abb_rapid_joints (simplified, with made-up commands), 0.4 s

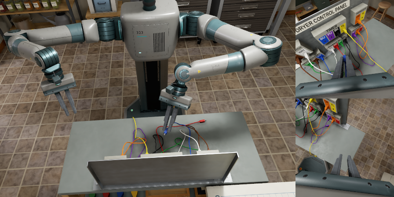R joints 113 74 -95 122 96 -86 29, 526 -384 227, 29 11 -95, 34 -94 0, 22. L joints 104 33 -100 123 66 -65 68, 609 40 166, 49 -29 -82, -51 -86 0, 11. Torso joints 686. Base. Camera 1130 -25 1002, -64 -1 -77, 4 100 -5
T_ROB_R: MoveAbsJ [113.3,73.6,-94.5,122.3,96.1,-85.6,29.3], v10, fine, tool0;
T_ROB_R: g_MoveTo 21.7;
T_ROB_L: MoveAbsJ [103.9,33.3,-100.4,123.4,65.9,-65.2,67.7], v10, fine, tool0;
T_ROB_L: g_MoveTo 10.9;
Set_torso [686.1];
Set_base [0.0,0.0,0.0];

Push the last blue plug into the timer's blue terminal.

T_ROB_R: MoveAbsJ [113.1,73.6,-94.6,122.4,95.9,-85.5,29.3], v10, fine, tool0;
T_ROB_L: MoveAbsJ [104.4,28.2,-100.5,116.9,64.7,-74.8,83.3], v150, fine, tool0;
T_ROB_L: g_MoveTo 0.0;
Set_torso [687.6];
Set_base [0.1,-0.1,0.0];
